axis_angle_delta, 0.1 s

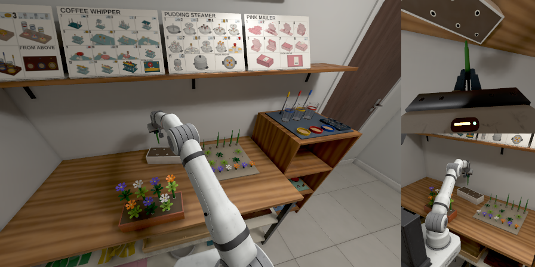R 864 273 233, 57 22 -79, -36 93 0, 10. Base. Camera 10 131 765, 81 -18 -56, -21 -98 0

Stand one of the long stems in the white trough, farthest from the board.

position: 0.7 3.6 -1.8; rotation: 0.43 -0.87 0.25 0.3; gripper: 0.0
base: 0.0 0.0 0.0
